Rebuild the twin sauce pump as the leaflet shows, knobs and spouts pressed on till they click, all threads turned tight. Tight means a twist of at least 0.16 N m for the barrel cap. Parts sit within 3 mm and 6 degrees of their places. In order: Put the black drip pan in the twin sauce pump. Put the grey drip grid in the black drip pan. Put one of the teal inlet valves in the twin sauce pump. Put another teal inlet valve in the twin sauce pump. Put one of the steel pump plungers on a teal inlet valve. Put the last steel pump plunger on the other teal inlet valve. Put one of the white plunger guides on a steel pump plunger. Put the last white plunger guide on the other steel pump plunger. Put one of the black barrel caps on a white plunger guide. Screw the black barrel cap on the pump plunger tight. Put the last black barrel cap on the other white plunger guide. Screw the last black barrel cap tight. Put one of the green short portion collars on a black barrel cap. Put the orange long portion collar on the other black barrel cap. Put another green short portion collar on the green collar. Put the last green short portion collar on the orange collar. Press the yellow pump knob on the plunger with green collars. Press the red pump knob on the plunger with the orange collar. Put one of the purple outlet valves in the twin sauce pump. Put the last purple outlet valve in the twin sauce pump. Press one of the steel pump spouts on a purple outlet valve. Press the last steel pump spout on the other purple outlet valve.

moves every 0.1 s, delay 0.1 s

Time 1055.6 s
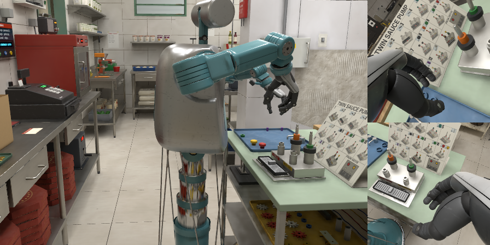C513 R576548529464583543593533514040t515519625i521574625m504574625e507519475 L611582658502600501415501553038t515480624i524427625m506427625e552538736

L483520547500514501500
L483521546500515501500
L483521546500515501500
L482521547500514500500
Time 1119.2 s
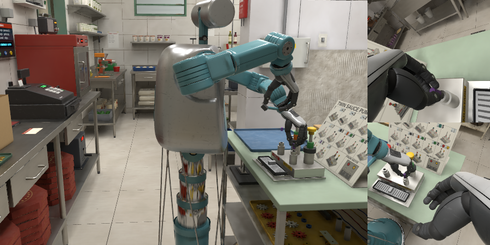C513 R576548529464583543593533514040t515519625i521574625m504574625e507520475 L612597578500600500426500567005t516464624i524445625m507444626e592547668

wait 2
L500501500501500499500
L500502500503500497500
L500502500503500497500
L500502500503500497500e502496495
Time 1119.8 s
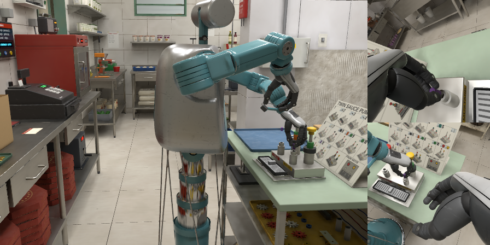C513 R576548529464583543593533514040t515519625i521574625m504574625e507520475 L612598578503600502426501567005t516464624i524445625m507444626e592546667

L500504500
L500505500
L500505500
L500505500
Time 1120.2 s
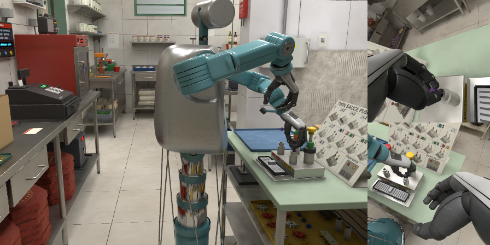C513 R576548529464583543593533514040t515519625i521574625m504574625e507520475 L612599578505600504426501567005t516464624i524445625m507444626e592546666

L500506500
L500506500
hold
hold
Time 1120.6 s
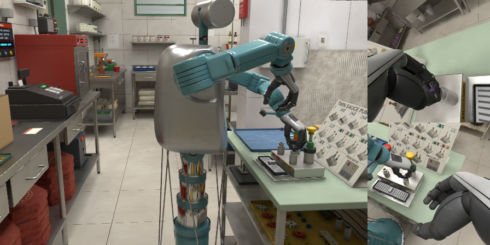C513 R576548529464583543593533514040t515519625i521574625m504574625e507520475 L613602578505600504426501567005t516464624i524445625m507444626e592547666

hold
Lt500497499i500501500m500502499
Lt500501500i500501500m500501500
Li500499500m500499500
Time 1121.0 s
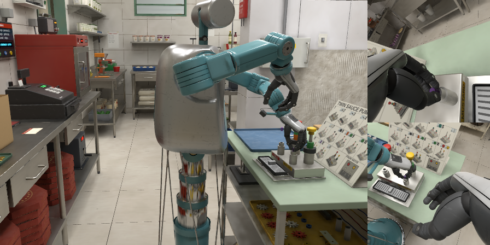C513 R576548529464583543593533514040t515519625i521574625m504574625e507520475 L613602578505600504426501567006t516465624i524445625m507444626e592547666

Lt500501500i500498500m500498500
Lt500502500i500497500m500497500
Lt500503500i500497500m500497500
Lt500505500i500494500m500494500
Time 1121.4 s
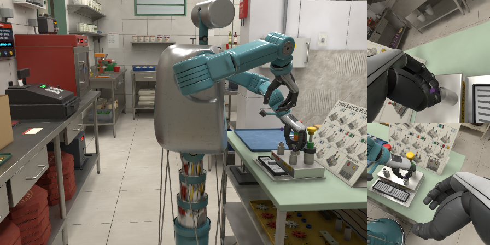C513 R576548529464583543593533514040t515519625i521574625m504574625e507520475 L613602578505600504426501567011t515468624i524442625m507441626e592547666

Lt500503500i500494500
hold
hold
hold
hold
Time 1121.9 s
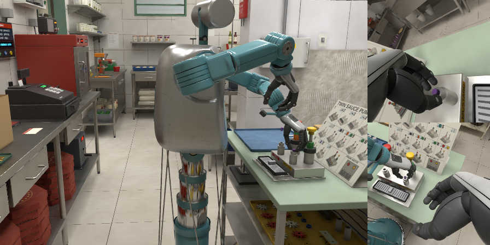C513 R576548529464583543593533514040t515519625i521574625m504574625e507520475 L613602578505600504426501567019t515470624i524436625m507436626e592547666

L500489500
L500477500t500496500i500503500m500504500
L500462500t500494500i500505500m500506500
L500452502500499500500t500494500i500505500m500506500e508472502
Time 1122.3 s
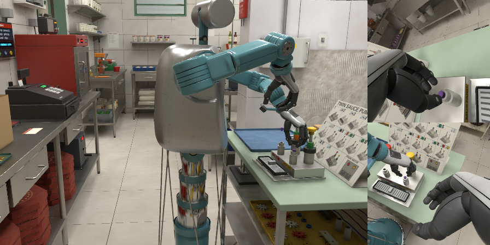C513 R576548529464583543593533514040t515519625i521574625m504574625e507520475 L613592578505600504426501567013t515467625i524439625m507439626e593543666

L502451512500497500500t500495500i500505500m500506499
L506456525500495500500t500495500i500505500m500506500
L509467538500492501500t500495500i500505500m500506500
L511479548500490501500t500495500i500506500m500505500
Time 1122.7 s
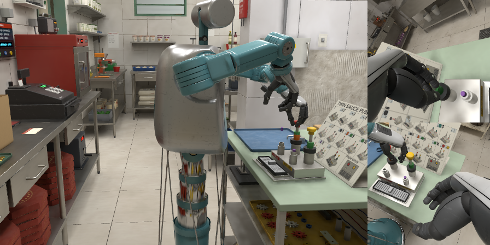C513 R576548529464583543593533514040t515519625i521574625m504574625e507520475 L615574588505600504421501561000t516461625i524445626m507447626e595533674

L512489553500489500500t500499499i499501499m500502499e495492544
L513496554500489500500t500494498i499504498m499504498
L513501554500489501500t500494498i499503499
L512504554500489501500
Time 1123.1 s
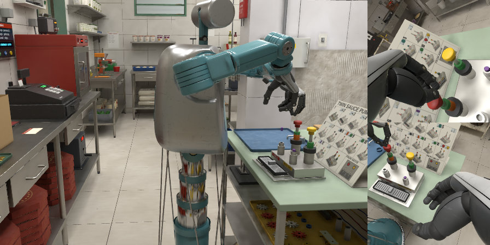C513 R576548529464583543593533514040t515519625i521574625m504574625e507520475 L620571611504600504412501548000t515458624i524448625m506450625e592532694

L512506554500489501500t500497499i500502500m500502499
L512508554500488501500e479500540
L512509554500488500500
L512510554500489500500t500496499
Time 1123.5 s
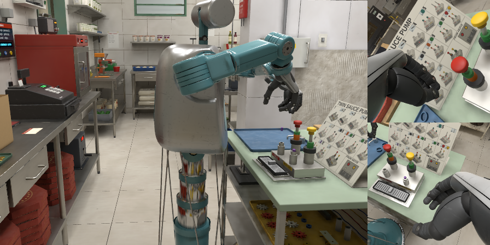C513 R576548529464583543593533514040t515519625i521574625m504574625e507519475 L625574634502600504405501532000t515458624i524449625m506450625e583533711

L512512553500489501500
L513512553500489501500
L512512553500489500500
L512513553500489500500e474498525
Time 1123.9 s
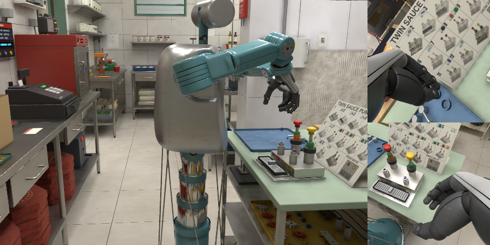C513 R576548529464583543593533514040t515519625i521574625m504574625e507519475 L630579657501600503401500516000t515458624i524449625m506450625e571534724

L512514553500489500500e475496522
L512514553500489500500
L512515553499489500500
L512515552499489500500
